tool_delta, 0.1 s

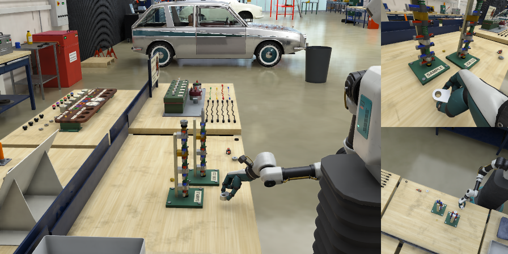R 136 789 1438, -47 85 -24, -45 0 89, 16, tips 15 23 125, 15 65 125, 7 44 65, -10 41 57, -22 40 52. Base. Camera 1587, 0 32 95, 100 1 0

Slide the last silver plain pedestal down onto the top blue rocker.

R495492488502500497485t501520495i503482494m500500498r500500499l500500499
